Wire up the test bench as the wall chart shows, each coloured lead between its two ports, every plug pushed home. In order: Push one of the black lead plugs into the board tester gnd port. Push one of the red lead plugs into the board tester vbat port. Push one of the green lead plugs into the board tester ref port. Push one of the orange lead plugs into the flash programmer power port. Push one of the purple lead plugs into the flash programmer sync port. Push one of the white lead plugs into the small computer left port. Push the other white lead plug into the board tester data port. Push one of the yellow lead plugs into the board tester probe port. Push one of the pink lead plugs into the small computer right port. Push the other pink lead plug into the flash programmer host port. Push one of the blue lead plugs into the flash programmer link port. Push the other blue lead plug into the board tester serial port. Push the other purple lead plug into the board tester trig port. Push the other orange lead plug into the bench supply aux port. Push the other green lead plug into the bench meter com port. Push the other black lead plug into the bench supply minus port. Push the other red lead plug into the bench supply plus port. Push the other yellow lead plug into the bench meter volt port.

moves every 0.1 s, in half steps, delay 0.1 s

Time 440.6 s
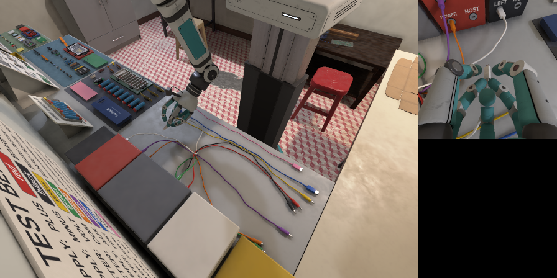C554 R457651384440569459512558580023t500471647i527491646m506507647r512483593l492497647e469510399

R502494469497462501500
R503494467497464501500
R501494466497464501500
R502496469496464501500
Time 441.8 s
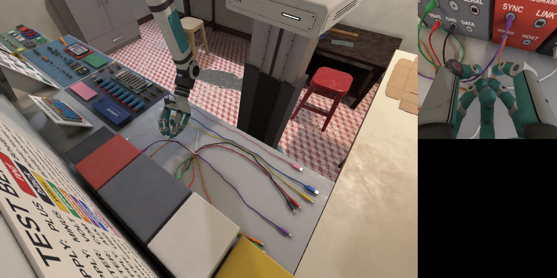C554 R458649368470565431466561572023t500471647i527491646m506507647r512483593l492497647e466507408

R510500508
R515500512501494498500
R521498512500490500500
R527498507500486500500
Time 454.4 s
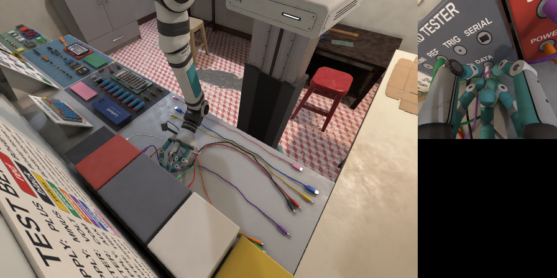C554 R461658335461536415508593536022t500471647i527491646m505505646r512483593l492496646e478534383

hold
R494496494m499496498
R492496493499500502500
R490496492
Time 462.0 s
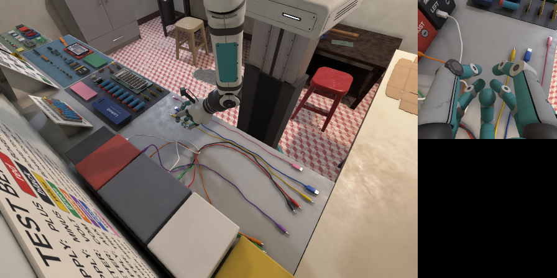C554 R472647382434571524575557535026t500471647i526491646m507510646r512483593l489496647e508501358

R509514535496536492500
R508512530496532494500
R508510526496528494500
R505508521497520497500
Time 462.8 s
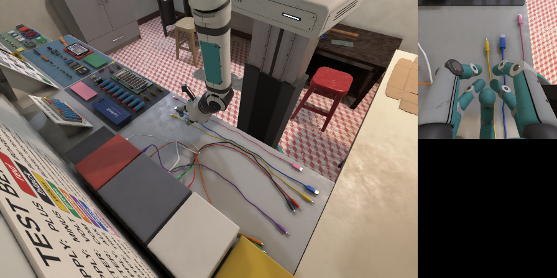C554 R474651391450577540585552506026t500471647i526491646m507510646r512483593l489496647e502501361

hold
R487504514503496503500
R469512529507492509500
R453524545510490514500
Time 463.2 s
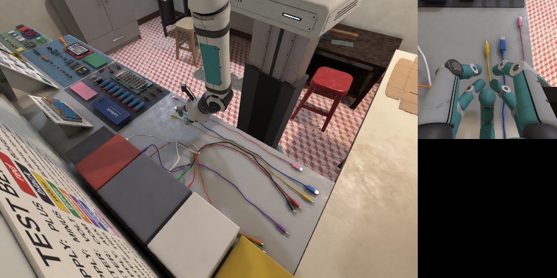C554 R472652393448575541584554509026t500471647i526491646m507510646r512483593l489496647e501502361

R447534549512488515500
R454540541507492511500
R466542531502496505500
R479534518
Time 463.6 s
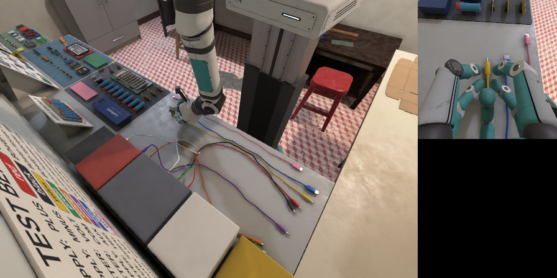C554 R462659402440568542579559517026t500471647i526491646m507510646r512483593l489496647e493515366

R488522511
R495512507
R499508504
R499504502m500500501
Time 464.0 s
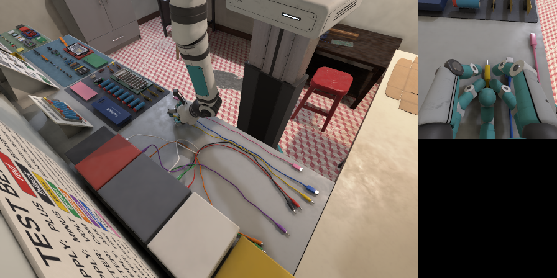C554 R459664404439567542578560518025t500471647i526491646m507509646r512483593l490496646e489521369

Rm498500501l497502501
Rm496501500l495503501
Rm496503501l493504502
Rm497505501l492503502
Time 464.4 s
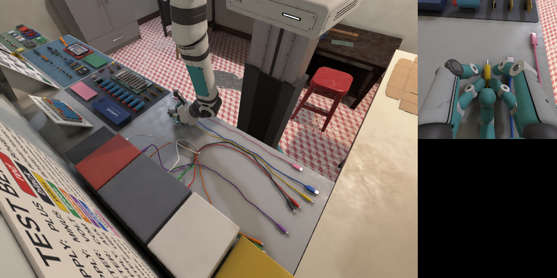C554 R459664404439567542578560518024t500471647i526491646m507507646r512483593l490495646e489521369

Rm496504501l496504502
Rm494500499l502506499
hold
hold
Rm495500499l502506499
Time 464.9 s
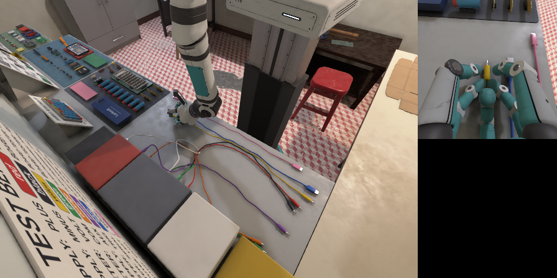C554 R459664404439567542578560518023t500471647i526491646m504507646r512483593l491497645e489521369

Rm495499499
hold
hold
hold
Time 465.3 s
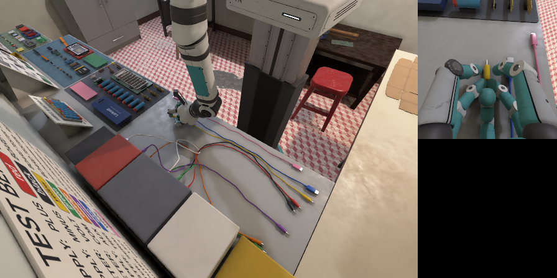C554 R459664403439567542578560518022t500471647i526491646m504506646r512483593l492497646e489521369

hold
R501496503
R501490503
R501480503m500498499l504500499
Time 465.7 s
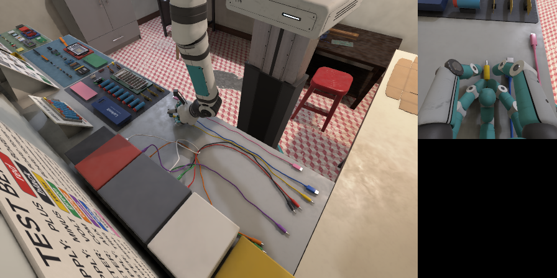C554 R459663403439567542578560518023t500471647i526491646m503507646r512483593l491499646e489521369

R501472503m503495498l506497499
R499474502m502496498l506496498
R499482502m499498498l506499497
Rm497499499l502501498
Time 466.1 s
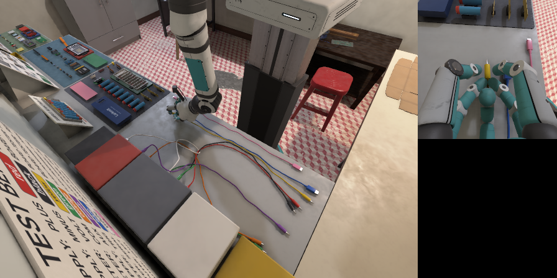C554 R459659403439567542578560518023t500471647i526491646m507505646r512483593l494496646e489516369

R501496503m497500499l500503499
Rl500504499
Rl501502499
hold
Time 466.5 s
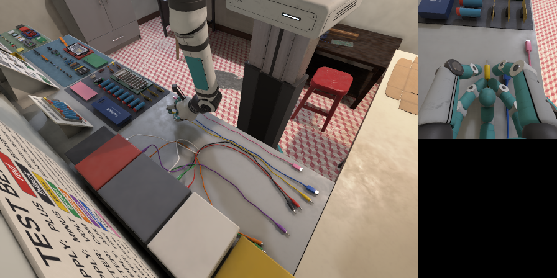C554 R459658404439567542578560518023t500471647i526491646m505507646r512483593l493497646e489515369

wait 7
R499504502
R499510502
R501518503
R501522504
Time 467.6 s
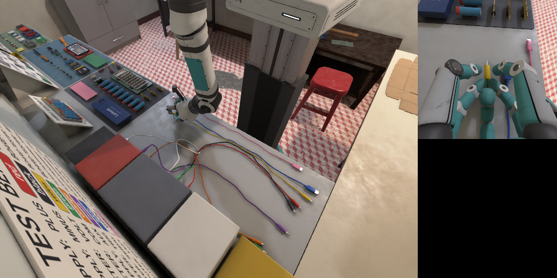C554 R459659403439567542578560518023t500471647i526491646m505507646r512483593l493497646e489516369

R501518503
R501512503
R499506502
hold
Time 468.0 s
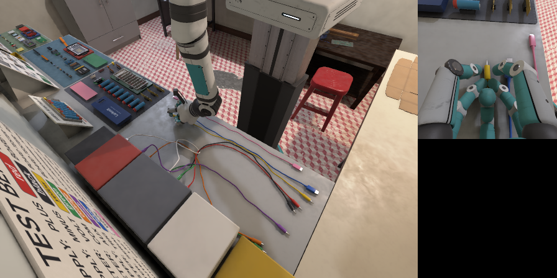C554 R459663404439567542578560518023t500471647i526491646m505507646r512483593l493497646e489520369

hold
hold
Rm502503500l497499500
hold
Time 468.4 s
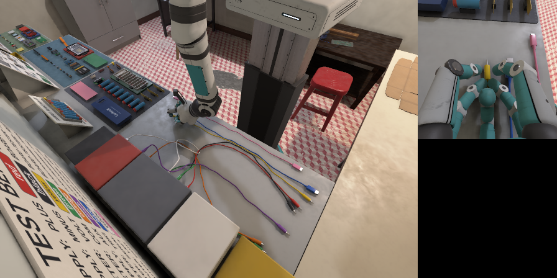C554 R459664404439567542578560518023t500471647i526491646m505507646r512483593l493497646e489520369

Rl497499500
Rm502503501l497499500
Rl496499500
Rl497499501
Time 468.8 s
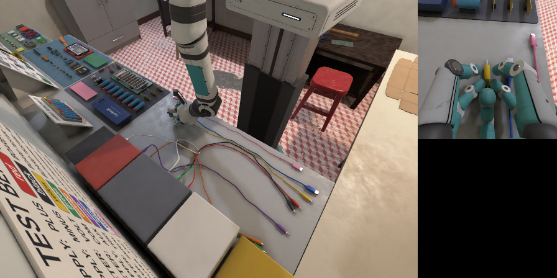C554 R459664404439567542578560518026t500471647i526491646m508510646r512483593l489496646e489520369

hold
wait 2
R501496503
R502492501501498503500
R504492501506496508500
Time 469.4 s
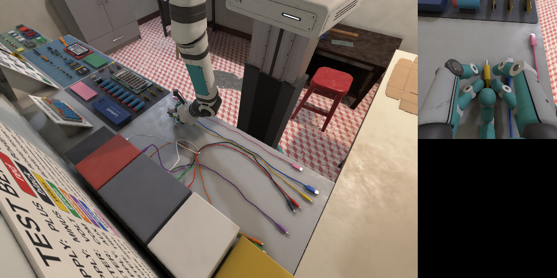C554 R459663404439567542578560518027t500471647i526491646m508511647r512483593l487495647e489520369

R506496500510494514500
R506502500511494518500
R504504501509494518500
R501508504507496511500
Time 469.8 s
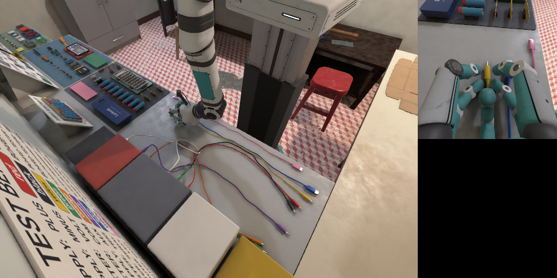C554 R460662403432559543572565524027t500471647i526491646m508511647r512483593l487495647e493525365

R496508505
R496508505
R499506504
Rm500501500
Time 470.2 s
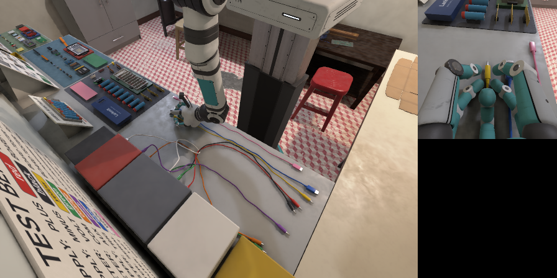C554 R459664404428554544568568527027t500471647i526491646m509511647r513483593l487495647e495529364

R499504504m499503500l499502500
Rm498504500l498503500
Rm498505500l496504500
Rm497506501
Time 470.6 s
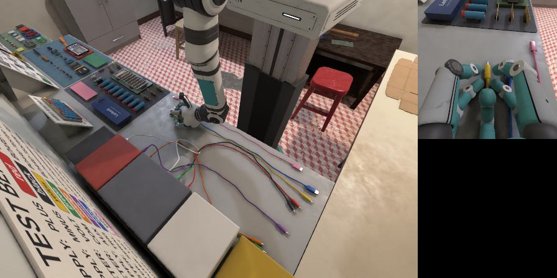C554 R459664404428554543568568527027t500471647i526491646m509510646r513482592l488495646e495529364

Rm494500500l502506500
Rm494500500l502506500
Rm494500500
Rm494500500l502505500
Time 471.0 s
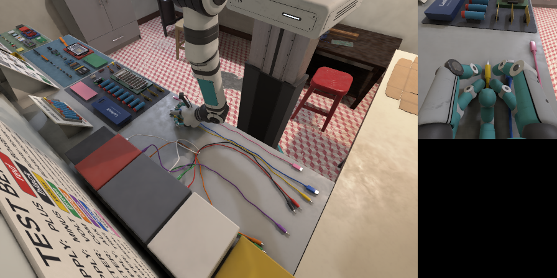C554 R459664404428554544568568527026t500471647i526491646m507509646r513482592l489497646e495529364

Rm495500500l502505500
Rm495499500
hold
hold
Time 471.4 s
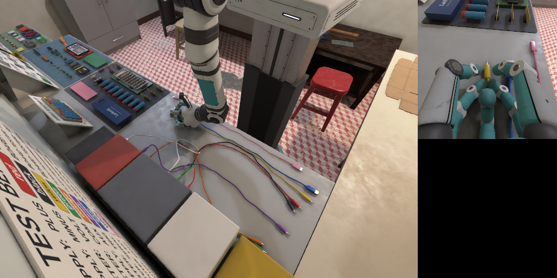C554 R459664403428554544568568527024t500471647i526491646m505507646r513482592l492498646e495529364

hold
hold
R499498504
R501492504
R501482504m500497498l503499498
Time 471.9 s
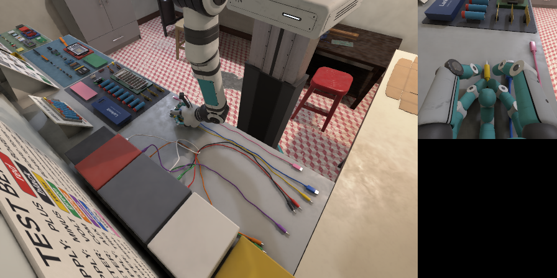C554 R459664403428554544568568527024t500471647i526491646m504508647r513482592l491499646e495529364

R501472503m501495498l506498498
R499474502m500496498l504498498
R499482502
hold
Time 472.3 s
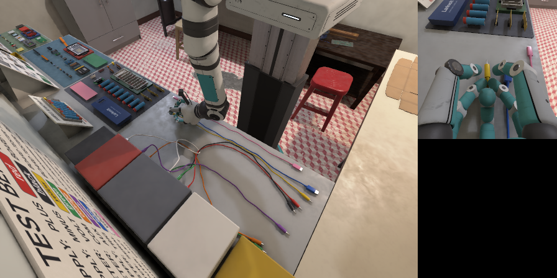C554 R459659404428554543568568527023t500471647i526491646m506506646r512483593l493497646e495525364

R501496503
Rl502501499
hold
hold
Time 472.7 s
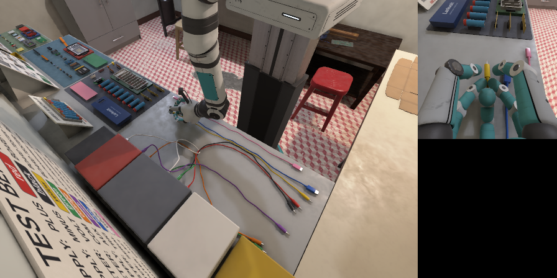C554 R460658404428554544568568527023t500471647i526491646m506506646r512483593l492497646e495524364

R498496499500496500500
R499494497500492500500
R498490493499486502500
R497486490499480502500
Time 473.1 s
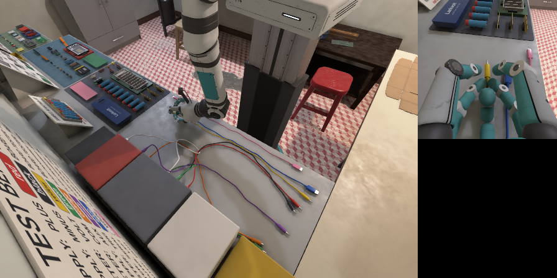C554 R459658403427554542567568529023t500471647i526491646m506506646r512483593l492497646e495523364

R496482486500474500500
R496478482500468500500
R500474477500464500500
R504472472500464500500
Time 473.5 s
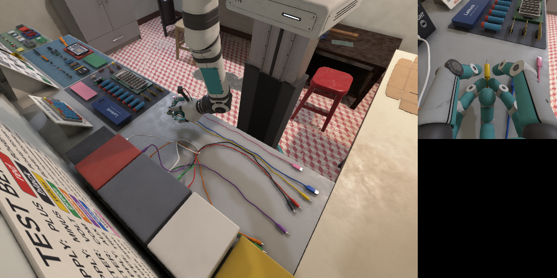C554 R458654399420554527560568541023t500471647i526491646m506506646r512483593l492497646e494521364

R508472465499464502500
R513470456499462502500
R520466450500462500500
R526464443498462499500
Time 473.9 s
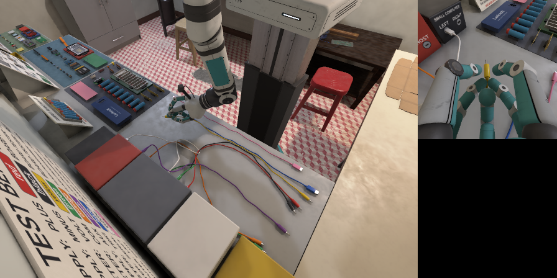C554 R460648390416553505547568556023t500471647i526491646m506506646r512483593l492497646e495517364

R532466439497462501500
R534468438499464502500
R537472435499464502500
R544476435500464500500
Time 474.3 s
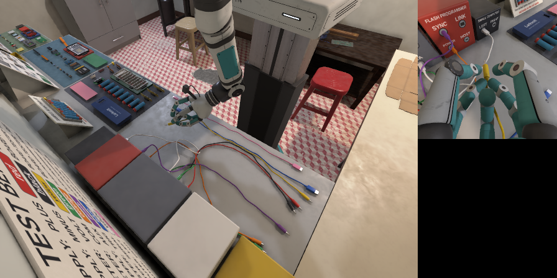C554 R467641376417553482529568567023t500471647i526491646m506506646r512483593l492497646e500512361

R549480432502464494500
R551484431503464491500
R554490430499466497500
R555496428494468506500
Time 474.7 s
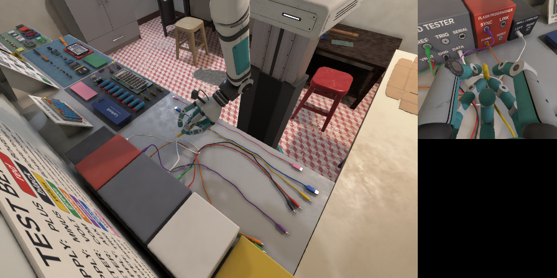C554 R477637361427556462513567574023t500471647i526491646m506506646r512483593l492497646e508505357

R550500424495468507500
R540504423499470504500
R526510420498476499500
R516516419498480499500
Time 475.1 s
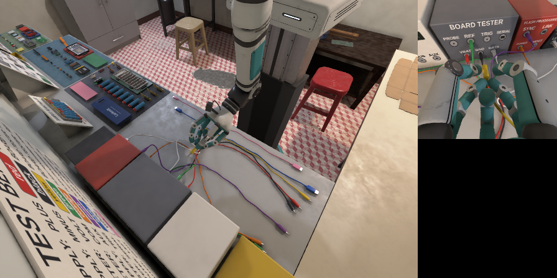C554 R488637343435553445493568573023t500471647i526491646m506506646r512483593l492497646e519506352

R503516423500484500500
R495516430501488498500
R489514445501492498500
R486510461
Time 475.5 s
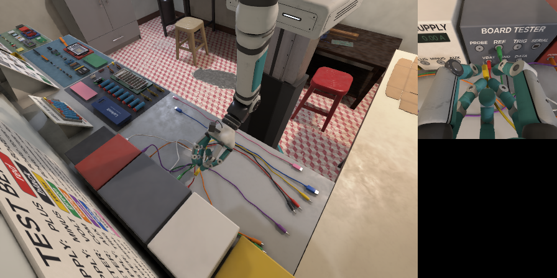C554 R490641326442553437485568571023t500471647i526491646m506506646r512483593l492497646e521507351

R490504475498498499500
R492500487
hold
hold
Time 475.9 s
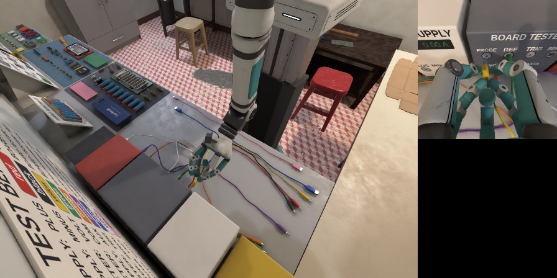C554 R488643319444553436484569571023t500471647i526491646m506506646r512483593l492497646e520508351

hold
hold
R495496502
R491496501
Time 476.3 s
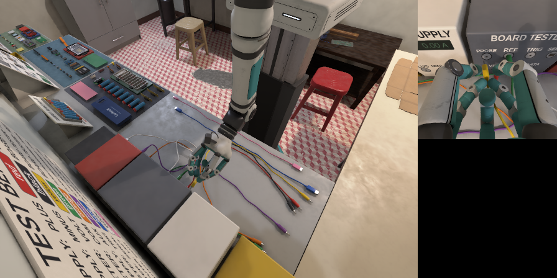C554 R488643319444553436484569571023t500471647i526491646m506506646r512483593l492497646e520508351

R490496503
R492496504
R494496504
hold
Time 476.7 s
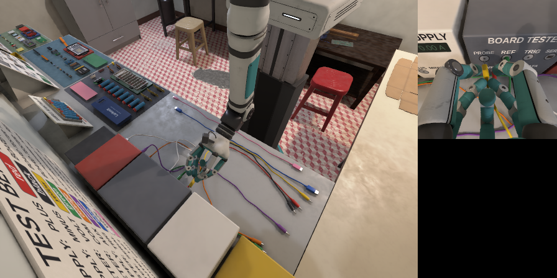C554 R486642319444553436484569571023t500471647i526491646m506506646r512483593l492497646e518508352

hold
hold
R500498500
R499498497
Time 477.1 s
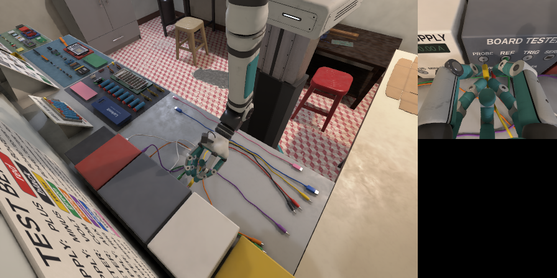C554 R485642319444553436484569571023t500471647i526491646m506506646r512483593l492497646e517508352

R497496497
R495496496
R495498496
R495498496
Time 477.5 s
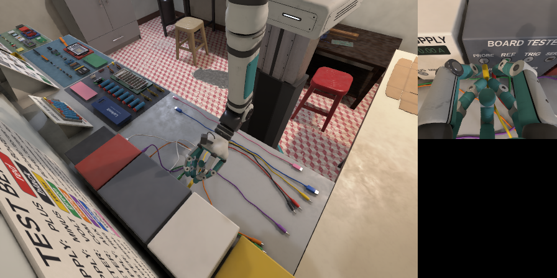C554 R485642318444553436484569571023t500471647i526491646m506506646r512483593l492497646e517507352

hold
R496498499
hold
Rm499498499
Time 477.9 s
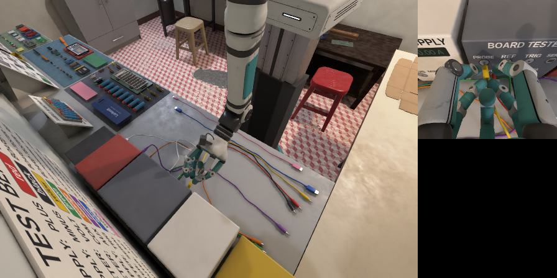C554 R484642317444553436484569571023t500471647i526491646m505507646r512483593l492498646e517507352

R498498499
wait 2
R498500493500496500500
R498502487500494500500
R496502486
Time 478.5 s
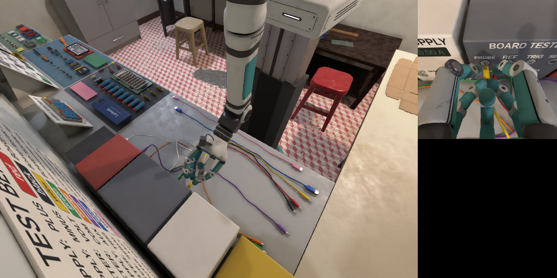C554 R484642316445553435483568571023t500471647i526491646m505507646r512483593l492498646e517507352

R493498489l504500499
R489494488497498501500m498496498l506499498
R489492490m498494497
R488492487l507498497
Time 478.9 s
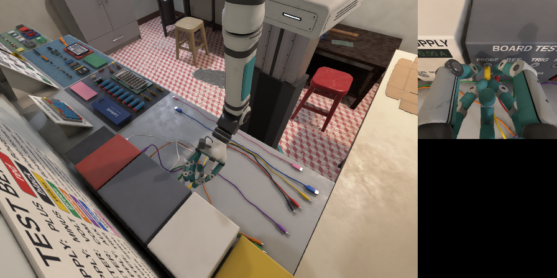C554 R484643315446553434482568571023t500471647i526491646m504507646r512483593l492499646e516508353

R488494485m499492496l505499498
R486494485
R486496485m499495497
hold
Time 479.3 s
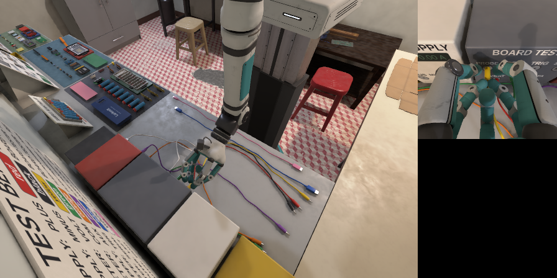C554 R483642314446553434482568571023t500471647i526491646m505507646r512483593l492499646e515507353

R491498490
R494500494l503499499
R498500499
R502500505m499496498
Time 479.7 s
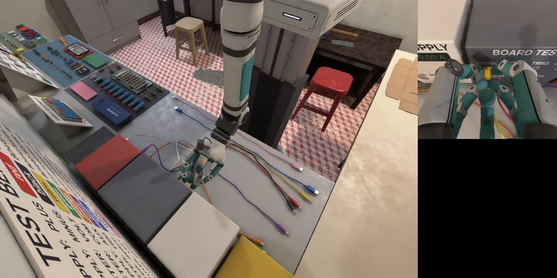C554 R483642314446553434481569570023t500471647i526491646m505508646r512483593l493499646e515507353

R506502508
R506500508500500500500m498497498
hold
hold
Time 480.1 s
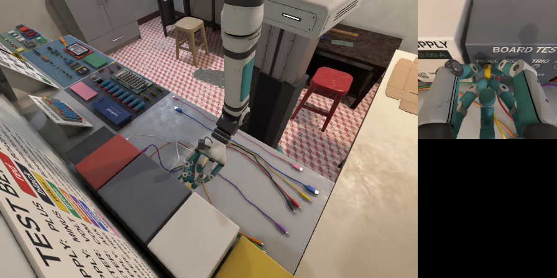C554 R484643314446553434481569570023t500471647i526491646m506505646r512483593l494497646e516508352

R501498504
Rm501504501l496500500
hold
hold
Rl497500501
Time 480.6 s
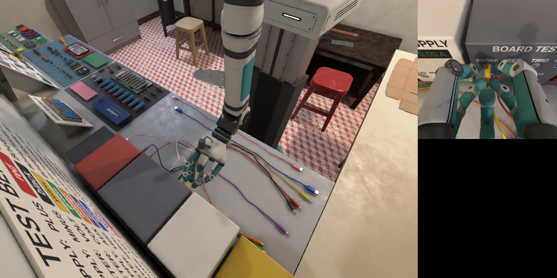C554 R484643315446553434481569570024t500471647i526491646m507508646r512483593l491496646e516508353

hold
Rm500501500
Rl499500500
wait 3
R502494505
R506488508
R512480513
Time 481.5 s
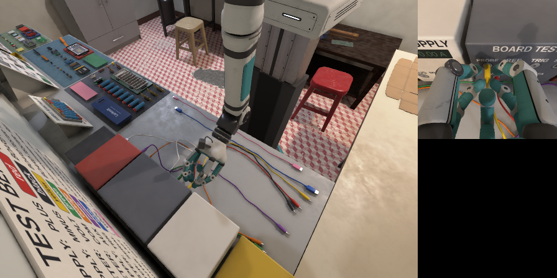C554 R484642315446553434481569570025t500471647i526491646m507510646r512483593l489496647e516508353

R519474519
R529468525500498500500
R539468528500494500500
R548474532500488500500
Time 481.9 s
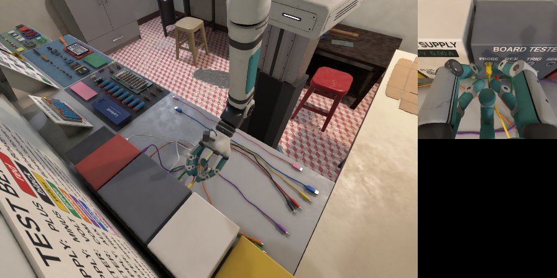C554 R488637318447553434481569570025t500471647i526491646m507510646r512483593l489496647e519503352

R553482531503482499500
R555494530503474497500
R554502527503468497500
R552510527503466497500
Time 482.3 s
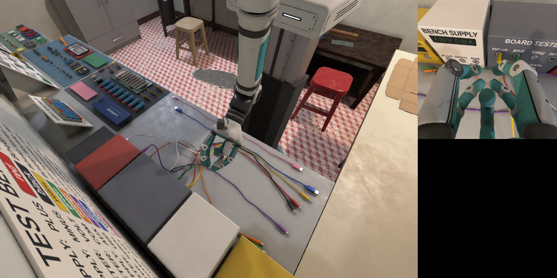C554 R499634324456554429472568568025t500471647i526491646m507510646r512483593l489496647e521499352

R553512525503464499500
R555514525505462498500
R555514525505460498500
R553512523505460498500
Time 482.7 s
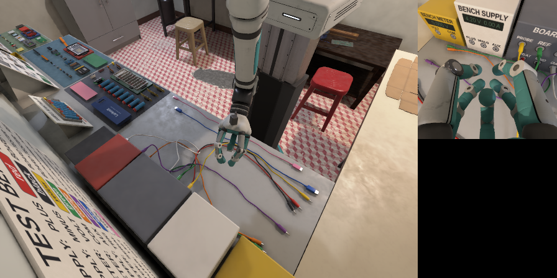C554 R512636329476557422456566561025t500471647i526491646m507510647r512483593l489496647e516502354

R553512523504460499500
R553510523504460499500
R553510523505460498500
R553510523504462499500
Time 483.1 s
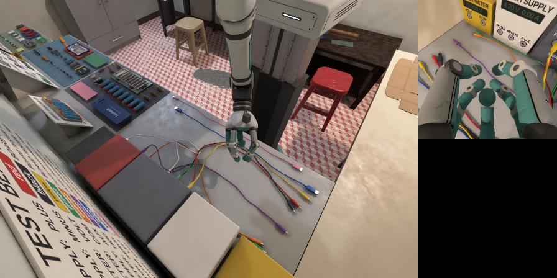C554 R524639334499560420441564549025t500471647i526491646m507510647r512483593l489496647e510504356

R553512523504462499500
R555512523506460500500
R554510521506460500500
R554510521504462501500
